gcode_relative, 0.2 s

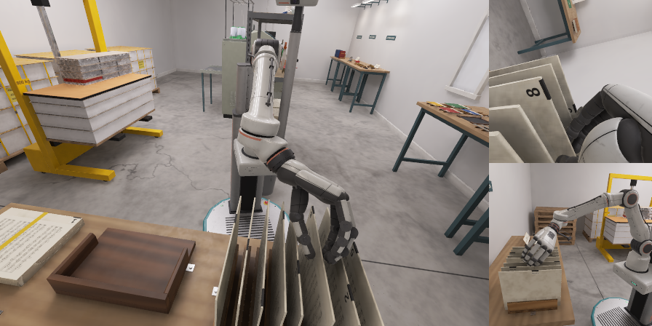R 809 -23 226, 64 -8 -77, 27 95 13, 12, tips 22 49 176, 30 81 177, 6 84 178, -18 85 173, -39 87 155. Camera 1087 -243 616, -85 15 -51, 14 99 5

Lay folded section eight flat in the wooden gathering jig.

G91 G1 X0.9 Y0.3 Z-0.4 A0.0 B0.0 C0.0 S5.0
M100 (thumb) 0.0 4.1 0.0
M100 (index) -0.8 -6.0 -0.1
M100 (middle) 0.0 -5.0 0.0
M100 (ring) 0.0 -4.0 0.0
M100 (little) 0.0 -4.0 0.0
